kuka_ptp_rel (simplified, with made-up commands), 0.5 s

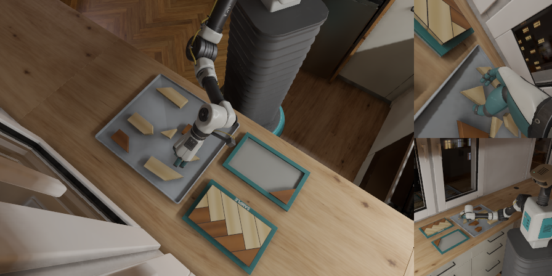R joints 8 39 85 -1 -84 50, 397 -587 30, -24 -16 -96, 54 -84 1, 59, tips 15 10 124, 24 84 126, 6 84 126, -10 40 66, -21 39 60. Torso joints 442. Base. Camera 702 -619 851, -38 15 -91, 38 92 -1

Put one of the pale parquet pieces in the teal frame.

PTP_REL {A1 0.03, A2 -0.54, A3 -0.96, A4 -0.55, A5 0.93, A6 0.07}
GRIP(42.3)
SET_thumb({thumb_x 0.1, thumb_y 5.9, thumb_z 0.0})
SET_index({index_x 0.0, index_y -7.5, index_z 0.0})
SET_middle({middle_x 0.2, middle_y -8.9, middle_z 0.1})
